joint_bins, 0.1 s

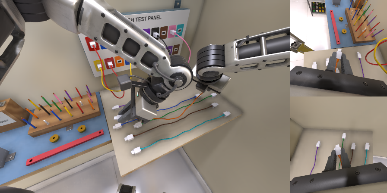R joints 116 28 -124 112 68 -80 123, 500 -180 99, 52 -36 -78, -60 -80 -3, 15. L joints 117 5 -119 108 -61 99 13, 310 113 101, -13 65 -75, 97 23 3, 15. Torso joints 372. Base. Head 9 46. Camera 120 12 396, 69 11 -71, 15 -99 0

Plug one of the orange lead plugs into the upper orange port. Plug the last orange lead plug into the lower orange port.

137 135 130 139 129 129 119 0 139 124 134 132 131 128 120 0 128 128 128 128 128 128
